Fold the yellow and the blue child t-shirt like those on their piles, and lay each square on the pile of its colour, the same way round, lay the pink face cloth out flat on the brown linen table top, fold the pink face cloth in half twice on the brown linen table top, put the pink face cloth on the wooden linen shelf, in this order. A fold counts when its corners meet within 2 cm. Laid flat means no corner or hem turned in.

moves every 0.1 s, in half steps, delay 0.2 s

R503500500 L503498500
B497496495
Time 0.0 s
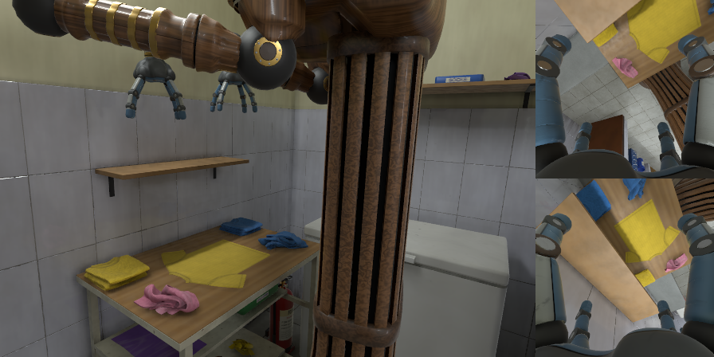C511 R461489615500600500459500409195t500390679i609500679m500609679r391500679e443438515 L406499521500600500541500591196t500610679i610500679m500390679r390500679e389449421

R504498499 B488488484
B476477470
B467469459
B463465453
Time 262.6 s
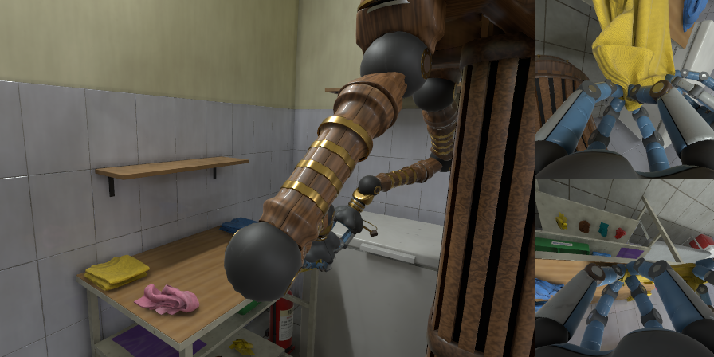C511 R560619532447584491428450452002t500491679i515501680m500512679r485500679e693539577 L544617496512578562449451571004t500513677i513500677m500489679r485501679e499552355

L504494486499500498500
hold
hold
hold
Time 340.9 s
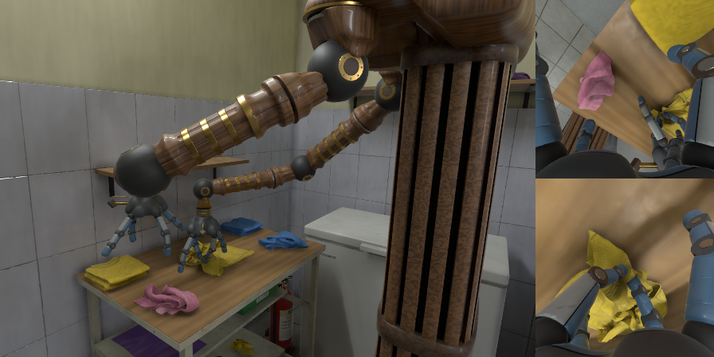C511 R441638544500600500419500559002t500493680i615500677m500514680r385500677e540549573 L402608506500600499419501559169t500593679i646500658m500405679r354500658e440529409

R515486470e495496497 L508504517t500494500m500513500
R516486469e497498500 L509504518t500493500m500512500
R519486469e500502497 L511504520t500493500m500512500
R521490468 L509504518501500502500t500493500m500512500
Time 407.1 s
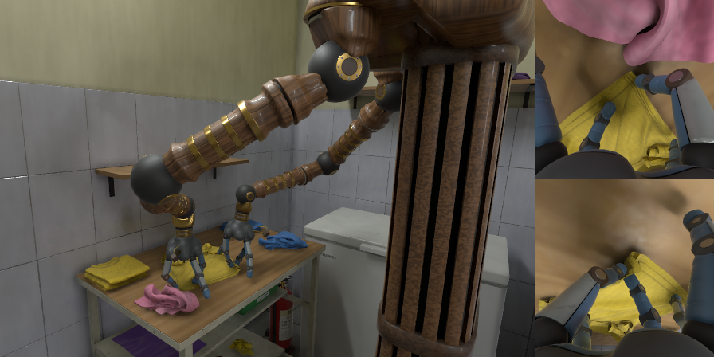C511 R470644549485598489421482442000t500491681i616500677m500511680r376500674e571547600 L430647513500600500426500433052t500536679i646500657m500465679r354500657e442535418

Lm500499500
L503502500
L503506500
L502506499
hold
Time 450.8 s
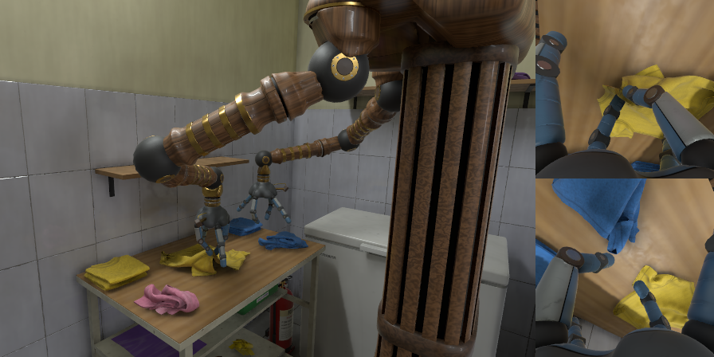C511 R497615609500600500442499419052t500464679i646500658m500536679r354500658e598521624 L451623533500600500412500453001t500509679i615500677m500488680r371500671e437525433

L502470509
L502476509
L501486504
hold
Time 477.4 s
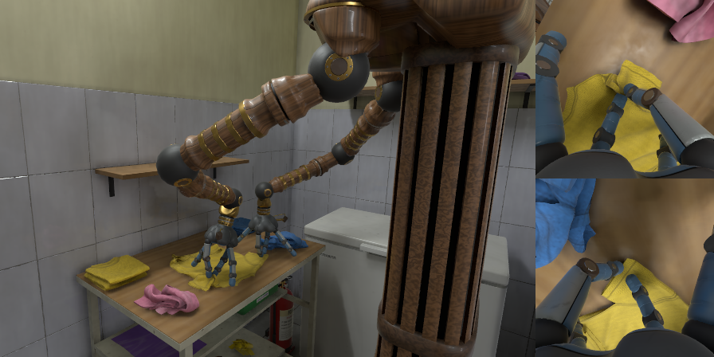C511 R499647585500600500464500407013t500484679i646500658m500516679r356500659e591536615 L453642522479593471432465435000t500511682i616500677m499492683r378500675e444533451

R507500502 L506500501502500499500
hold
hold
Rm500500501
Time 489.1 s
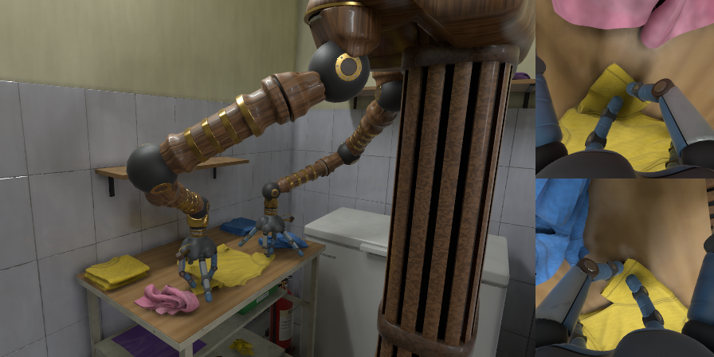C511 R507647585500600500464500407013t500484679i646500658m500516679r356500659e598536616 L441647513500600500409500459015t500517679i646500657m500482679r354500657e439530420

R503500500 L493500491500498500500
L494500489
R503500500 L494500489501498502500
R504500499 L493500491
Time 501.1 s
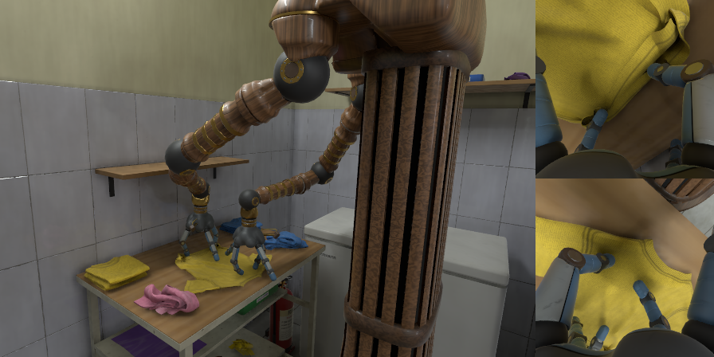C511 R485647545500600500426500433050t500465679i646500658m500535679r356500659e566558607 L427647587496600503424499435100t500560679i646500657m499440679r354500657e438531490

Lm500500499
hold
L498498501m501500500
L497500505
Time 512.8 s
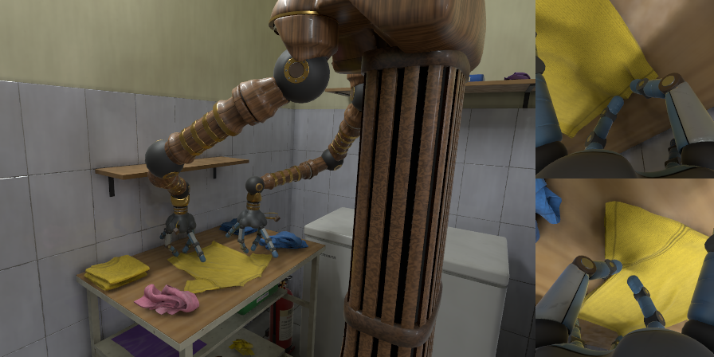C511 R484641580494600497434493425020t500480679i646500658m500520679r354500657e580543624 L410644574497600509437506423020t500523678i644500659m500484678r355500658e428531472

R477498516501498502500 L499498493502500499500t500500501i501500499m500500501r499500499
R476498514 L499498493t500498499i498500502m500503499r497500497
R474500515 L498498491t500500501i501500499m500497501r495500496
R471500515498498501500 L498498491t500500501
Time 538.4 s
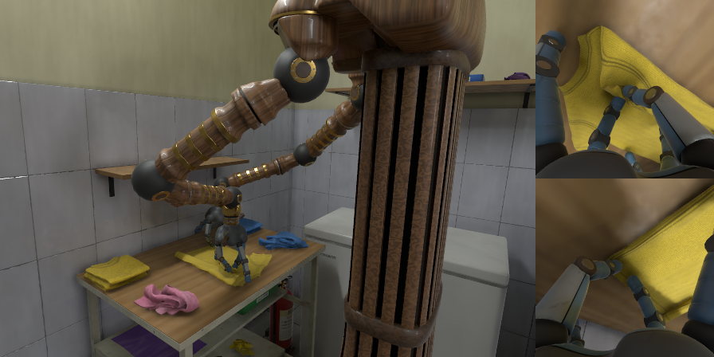C511 R442647609490599495438489422019t500481679i646500658m500520679r354500657e547539617 L468645540500600500421500439001t500509680i616500677m500489680r385500677e429541449

hold
Lt500494496i506500497m500509494r493500497
Rt500499499 Lt500505498i517500491m500497497r481500489
Lt500513499i522500487m500489499r477500486
Lt500515500i520500487m500487500r480500486
Lt500511500i515500489r487500490
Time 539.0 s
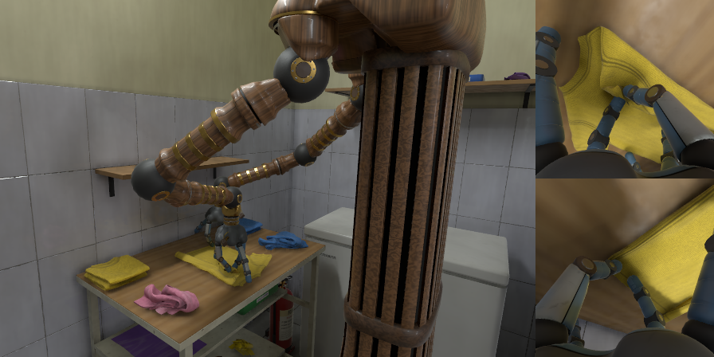C511 R442647609490599495438489422020t500480678i646500658m500520679r354500657e547539617 L468645540500600500421500439008t500514678i630500670m500487678r370500669e429541449

Lt500504500i510500492r491500493
Rt500500501 Lm500498500r495500497
Lr497500498
hold
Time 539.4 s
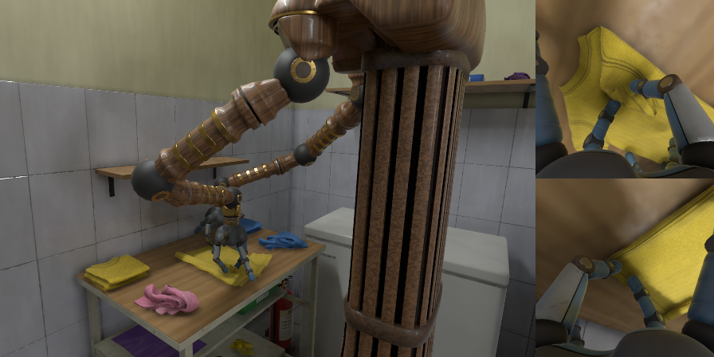C511 R442647609490599495438489422020t500480678i646500658m500520679r354500657e547539617 L468645540500600500421500439029t500524679i645500658m500476679r355500658e429541449

hold
hold
hold
hold
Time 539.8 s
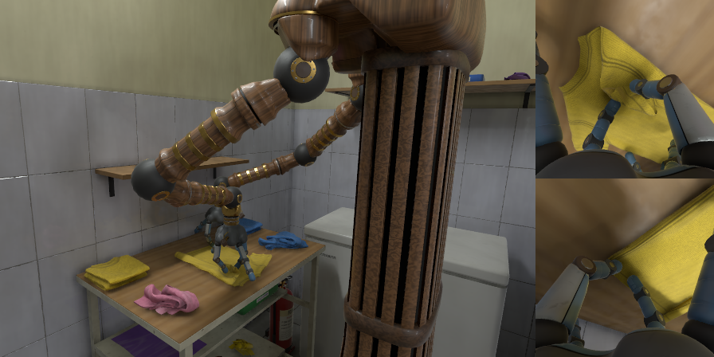C511 R442647609490599495438489422020t500480679i646500658m500520679r354500657e547539617 L468645540500600500421500439029t500524679i646500658m500476679r354500658e429541449

hold
L499494496
L498490494501502502500
L497488492
L497488492500500500500
L495488494
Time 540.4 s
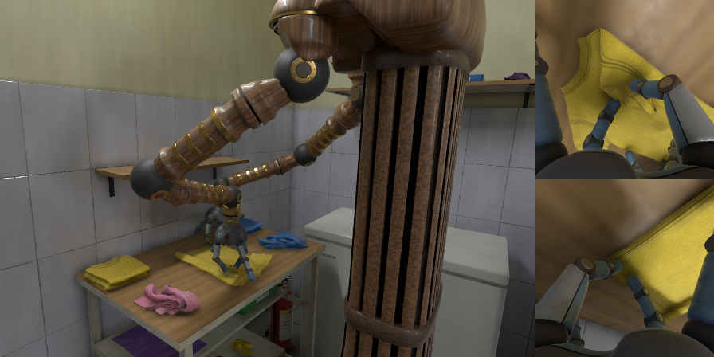C511 R442647609490599495438489422020t500480679i646500658m500520679r354500657e547539617 L467643539499600501420500440029t500524679i646500658m500476679r354500658e428541448

L498488494
L498488494
L498488494
hold
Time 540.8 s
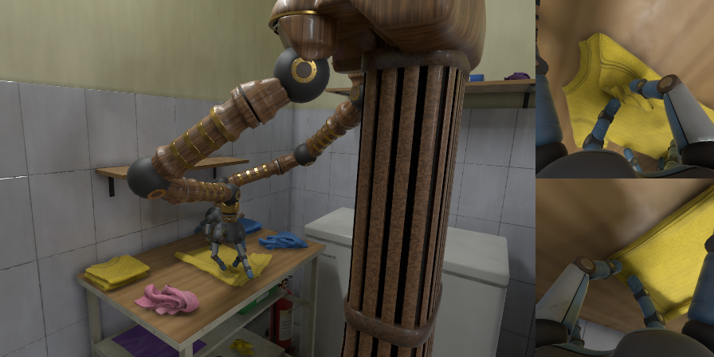C511 R442647609490599495438489422020t500480679i646500658m500520679r354500657e547539617 L466641538500600500420500440029t500524679i646500658m500476679r354500658e427539446

hold
hold
L500498497
hold
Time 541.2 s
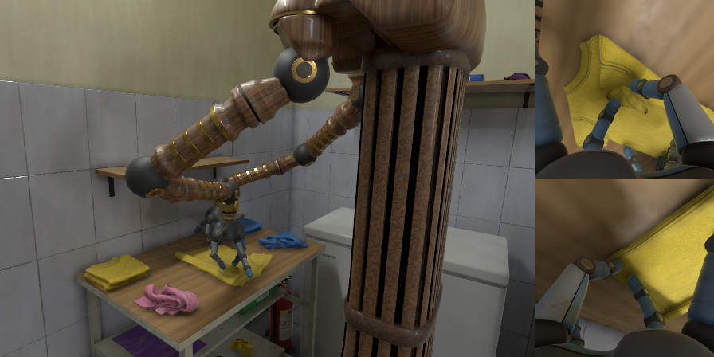C511 R442647609490599495438489422020t500480679i646500658m500520679r354500657e547539617 L466640538500600500420500440029t500524679i646500658m500476679r354500658e427539446

L498498494502498499500
L495500491502494499500
L494500489502492499500
L493500488503490498500
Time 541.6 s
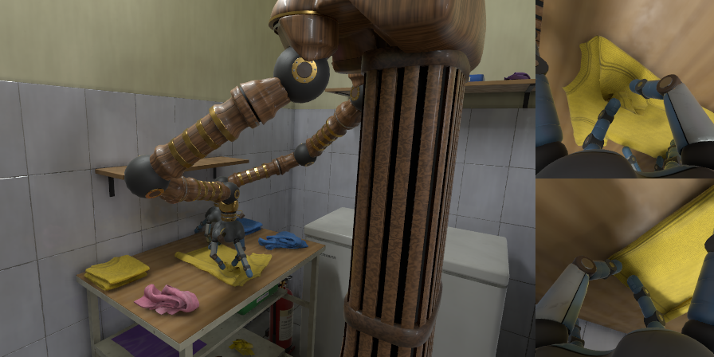C511 R442647609490599495438489422020t500480679i646500658m500520679r354500657e547539617 L465640537500600501421501438029t500524679i646500658m500476679r354500658e427539444

L493500488502490496500
L493502488502490496500
L494504489503488498500
L494504489503488498500
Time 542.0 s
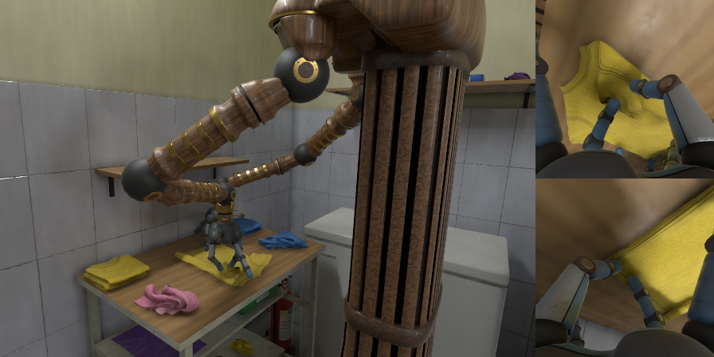C511 R442647609490599495438489422020t500480679i646500658m500520679r354500657e547539617 L463640534503600503426504432029t500524679i646500658m500476679r354500658e427540439

L497506492503488495500
L496506495505488496500e517524476
L499510496502492499500e524532481
L502514496502494499500e524530489
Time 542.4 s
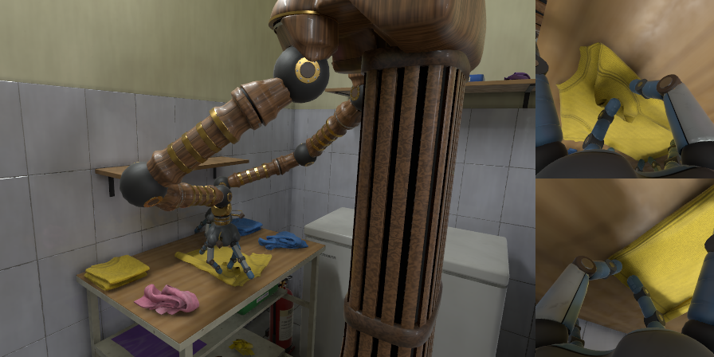C511 R442647609490599495438489422020t500480679i646500658m500520679r354500657e547539617 L462642533505600506433508426029t500524679i646500658m500476679r354500658e430543433

L502520499e518520496
L502522499e511514504
L502514499
L502504499
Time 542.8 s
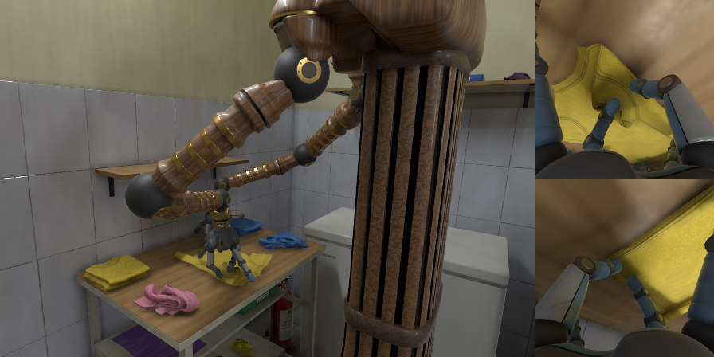C511 R442647609490599495438489422020t500480679i646500658m500520679r354500657e547539617 L462646533506600506435509424029t500524679i646500658m500476679r354500658e433548431

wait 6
Rt500500499
hold
L503500500t500505500m500496500
Rt500500501 L505502503498500501500t500512500m500490500
Rt500500501 L508502504t500519500m500485500
L508502504498502501500t500524499m500482500
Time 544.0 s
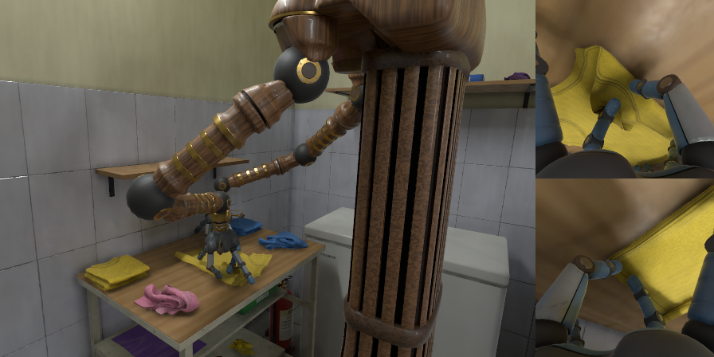C511 R442647609490599495438489422020t500480678i646500658m500520679r354500657e547539617 L462647533505600506435508424032t500526679i646500658m500475679r354500658e434549432

L505500503t500525499m500481501
L505500503498500501500t500527498m500481500
L505500503t500518500m500481500
L507498505498500501500t500511501m500481500
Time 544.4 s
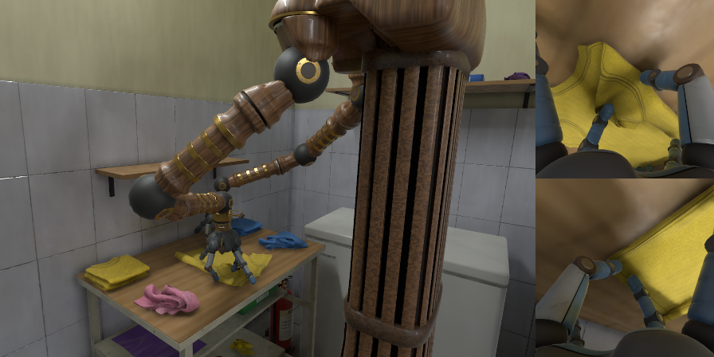C511 R442647609490599495438489422019t500481679i646500658m500520679r354500657e547539617 L464647534505600505435507425080t500554678i646500658m500455679r354500658e434549434

L505498503t500502502
L505498503
L505498503500500503500
Rt500499500 L507498505
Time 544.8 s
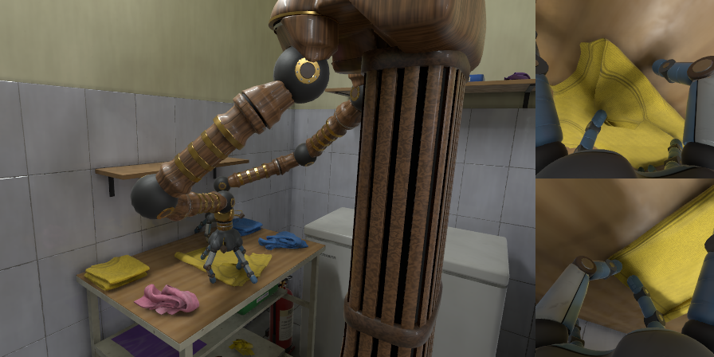C511 R442647609490599495438489422020t500481679i646500658m500520679r354500657e547539617 L465647535504600504435506425114t500568679i646500658m500435679r354500658e434549436

L507500505
L505500503
L505498503
L505498503498500501500
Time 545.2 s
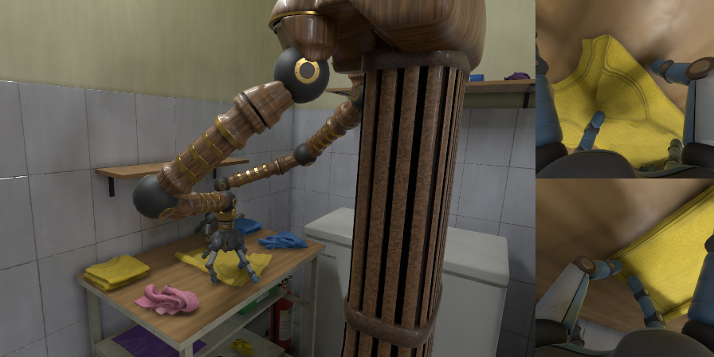C511 R442647609490599495438489422020t500480679i646500658m500520679r354500657e547539617 L466647536503600504435505425114t500567679i646500658m500433679r354500658e435550438

L505500503
L505500503
L505498503
L505498503
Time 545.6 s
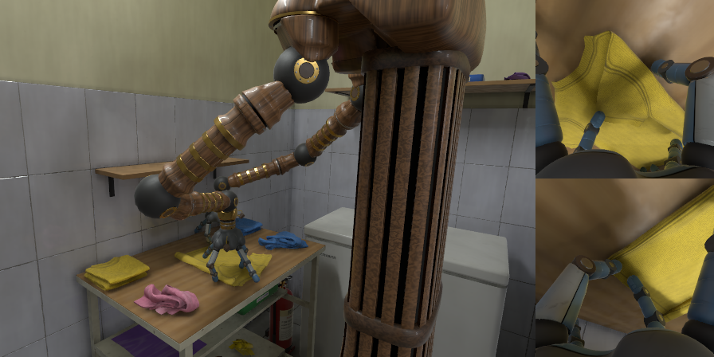C511 R442647609490599495438489422020t500480679i646500658m500520679r354500657e547539617 L466647538503600503435504424114t500567679i646500658m500433679r354500658e435550439

L507498502
L507498502
L505500503
L505500503498500501500
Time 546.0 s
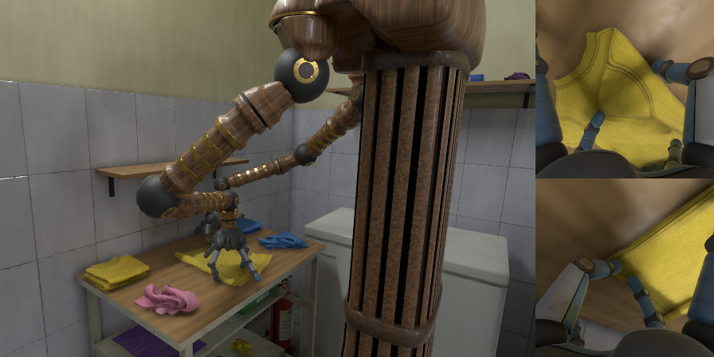C511 R442647609490599495438489422020t500480679i646500658m500520679r354500657e547539617 L468647538503600503435504424115t500567679i646500658m500433679r354500658e435550441

L505498503
L507498505
Rt500500501 L507500505
L505500503
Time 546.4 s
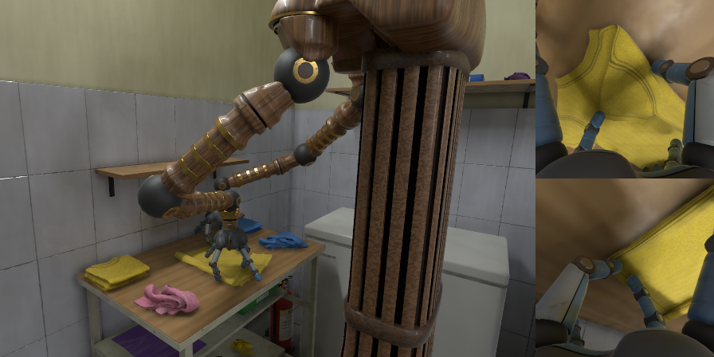C511 R442647609490599495438489422020t500480679i646500658m500520679r354500657e547539617 L468647540502600502435503424115t500567679i646500658m500433679r354500658e436551442

L504498502
L505498503
L505498503
hold
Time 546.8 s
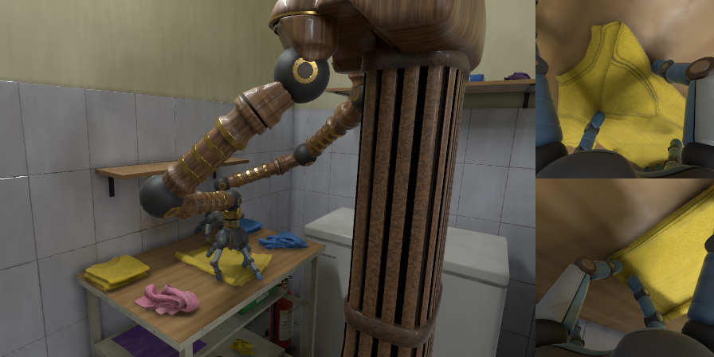C511 R442647609490599495438489422020t500481679i646500658m500520679r354500657e547539617 L469647541502600502435503424115t500567679i646500658m500433679r354500658e436551444

hold
R502494499t500499499m500501500 L502494499t500499500m500501500
R502490499t500493499m500506500 L502488499t500493500m500507500
R502486499t500487499m500512500e495490504 L502482499t500488500m500512500
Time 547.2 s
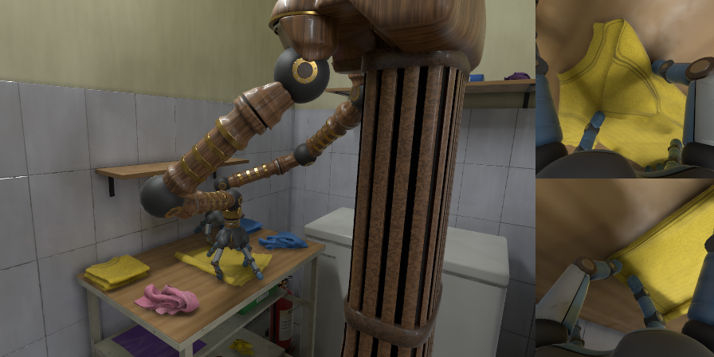C511 R442647609490599495438489422020t500481679i646500658m500520679r354500657e547539617 L470647541502600502435503424115t500567679i646500658m500433679r354500658e436551444

R504486499t500487500m500513500e497490505 L500482497t500488500m500512500
R507486499e500494503 L500482497t500488500m500512500
R509484498e502496503 L502484499t500488500m500512500
R512484498e502494506 L497486500t500488500m500512500
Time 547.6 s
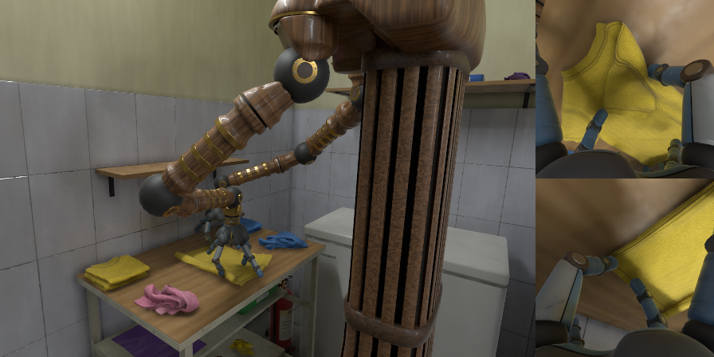C511 R443644609489599495438489422043t500468678i646500658m500531678r354500657e548537619 L470644541502600502434503425092t500555679i646500658m500444679r354500658e435550444

R518486496500502497500e505494506 L491488502498500501500t500488500m500512500
R529484495502502496500 L474490505t500487500m500513500
R542482492503502495500 L457490511498502501500t500498499m500504499
R557484488502502493500 L441490516t500495498i498500502m500509497r504500503
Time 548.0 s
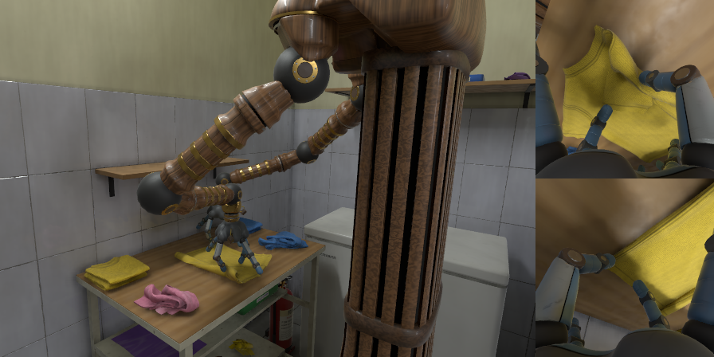C511 R446641608490599495437490423048t500466679i646500658m500534679r354500657e552536621 L468641542502600502434502425063t500540679i646500658m500458679r354500658e434548444

R567484485502504493500 L431492522t500497500i500500499m500504500r500500499
R575486482502504493500 L419492523t500496500i499500500m500504500r500500499
R578488476502502493500e548498516 L414492527500500503500t500496499i498500502m500506498r503500503
R577490472502502493500e544496514 L414494527t500501500i503500497m501500500r498500499
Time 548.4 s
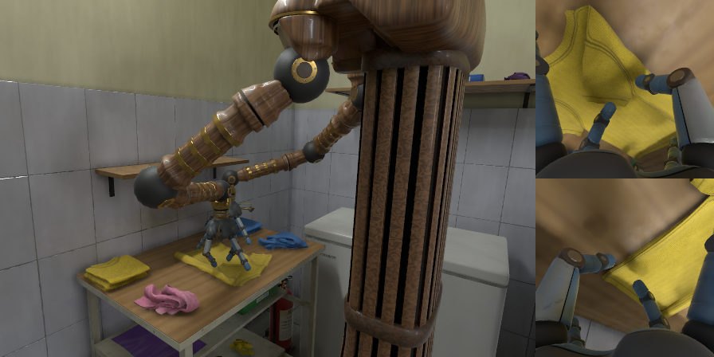C511 R459638606494600498435495424048t500466679i646500658m500534679r354500657e563536625 L454639546501600501434501425049t500534678i644500660m500466678r357500659e430544447

R572492469502502493500e540500509 L420494528500502503500t500498499i504500496m500503499r500500501
R562496466501502494500e531504504 L429496526t500501501i505500495m500498502r497500498
R554498465499504496500 L439498526500500503500t500499500i504500496m500501500r501500500
R548500464499504496500 L443498525499500506500t500496499i501500499m500506498r503500503
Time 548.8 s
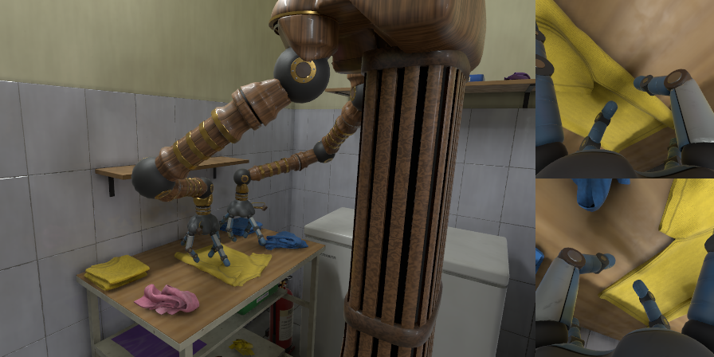C511 R475636600498600500434499425048t500466679i646500658m500534679r354500657e574536628 L435638552500600499433500426044t500533678i641500662m500469677r355500658e428539453

R547504463 L450500524501500507500t500501501i503500497m500499501r497500498
R544506462499502498500 L453500524501500507500i503500497r495500496
R541506465500504500500 L456502522498500507500t500503501i507500494
R540508466 L458502521498500507500
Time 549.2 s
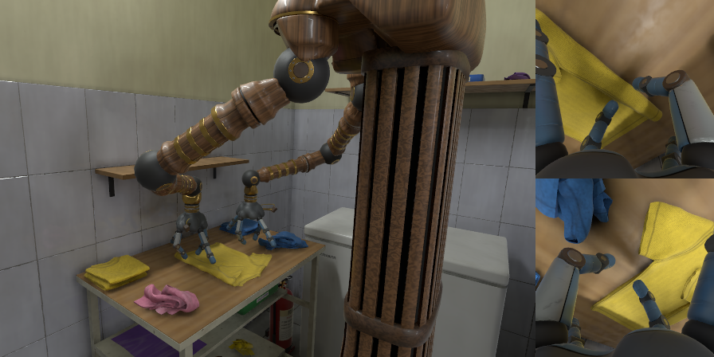C511 R486637593499600500432500427048t500466679i646500658m500534679r354500657e582539627 L423639558497600499433497426042t500531678i639500664m500470678r356500660e428536460

R537510466499502498500 L459502519499500506500m500499500
R534512466499504498500 L464504519499500506500
R531512465 L468506518499500506500
R527512466502502499500 L471504515501498504500
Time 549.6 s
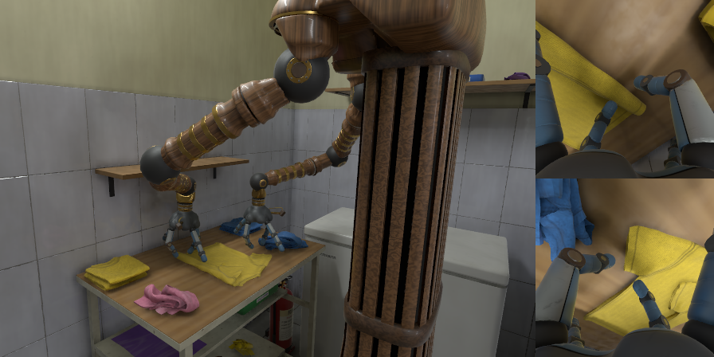C511 R494639586499600500430499428048t500466679i646500658m500534679r354500657e588542625 L413640563494600497433493426047t500533679i645500658m500467679r354500657e429534468

R524512469502502499500 L476502514501500504500
R520510471500502500500 L477504513499500506500
R516508475500502500500 L483504511
R510506484 L491500505
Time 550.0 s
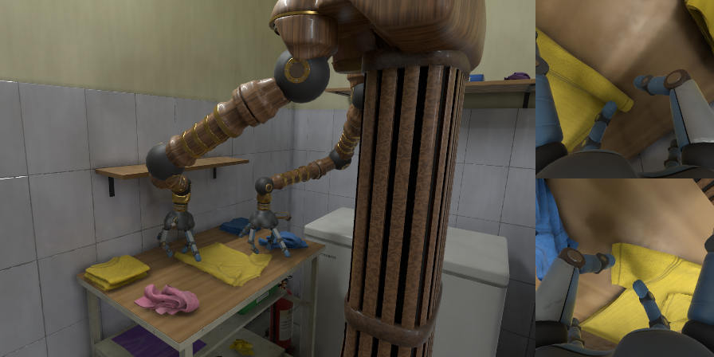C511 R500642579500600500429500430048t500466679i646500658m500534679r354500657e591544623 L407641567491600496433491426047t500533679i646500658m500467679r354500657e430533475

L497498500
L499498498501500502500
L500498497
hold
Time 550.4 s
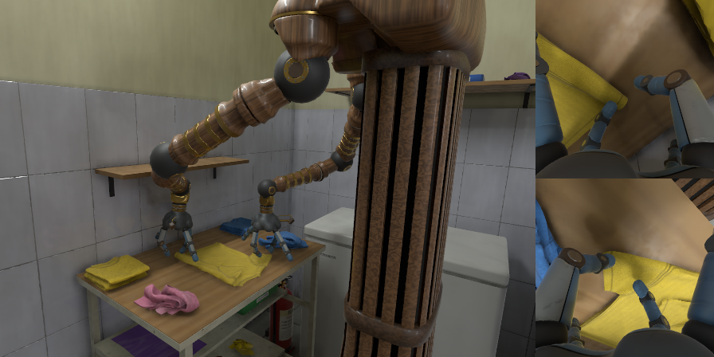C511 R502643577500600500428500430048t500466679i646500658m500534679r354500657e591545623 L405641569490599496434490426047t500533679i646500658m500467679r354500657e431532476

R500500500 L500502497
R500502500 L500506497
R500504500 L500506497
R500506500500502500500 L499506496
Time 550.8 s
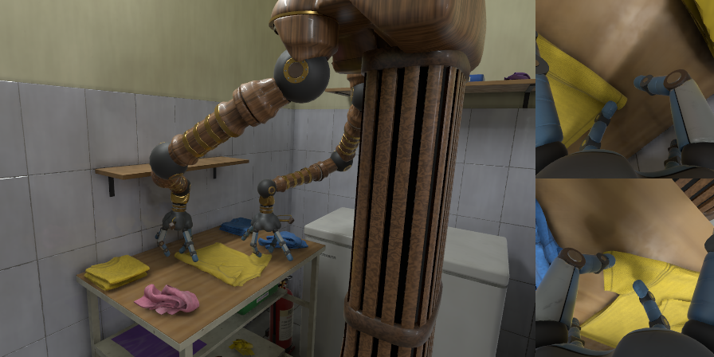C511 R501643577500600500428500430048t500466679i646500658m500534679r354500657e591545623 L405642569489599496434490426047t500533679i646500658m500467679r354500657e431533476

R500506500 L499508496
R499506498 L500508497
R499506498 L502506499
R500506500500502500500 L500506497501500502500
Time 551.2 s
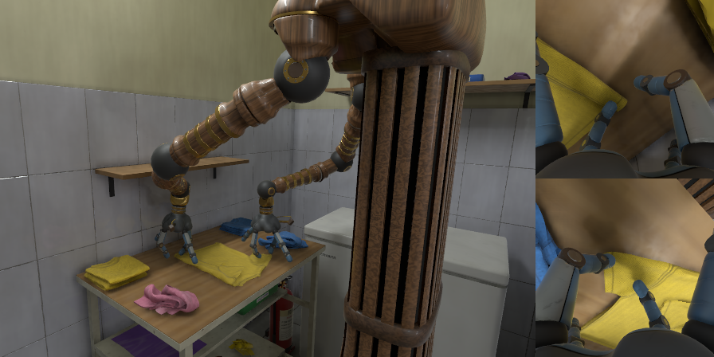C511 R501645577500600500428500431048t500466679i646500658m500534679r354500657e591546622 L404644568489599496434490426047t500533679i646500658m500467679r354500657e432533477

R502504499 L500504497
R500502497
R500502497 L503498500
L504498502
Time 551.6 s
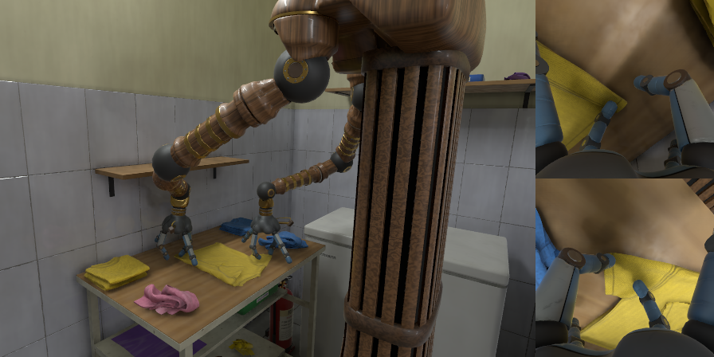C511 R501646578500600500427500432048t500466679i646500658m500534679r354500657e591546622 L404645568489599496434490426047t500533679i646500658m500467679r354500657e432534477

R500502497 L505498503
L507498502
R500500497 L508498504
L509500505m500499500
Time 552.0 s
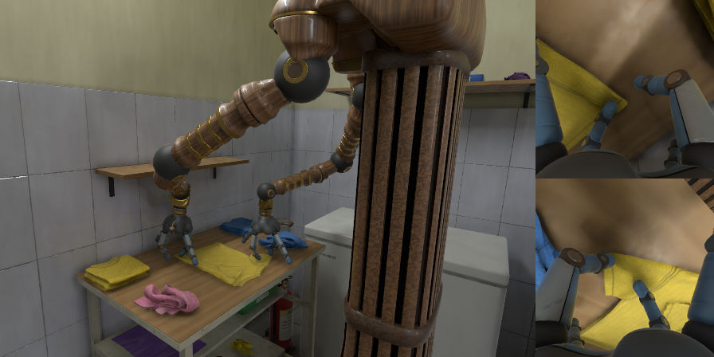C511 R501647578500600500427500432048t500466679i646500658m500534679r354500657e591547622 L405645569489599496434490426047t500533679i646500658m500467679r354500657e433534478

R502500499 L511498507
L512498508
R500500497 L510498510
L512498508
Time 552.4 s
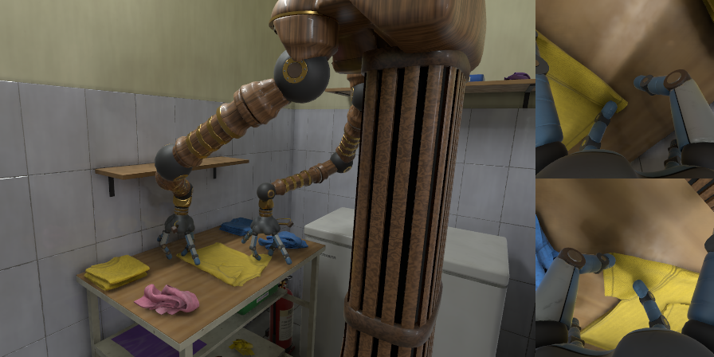C511 R501647578500600500427500432048t500466679i646500658m500534679r354500657e591547621 L407645571489599496434490426047t500533679i646500658m500467679r354500657e434534480

L511498507
L509498505
L509498505
L508498504
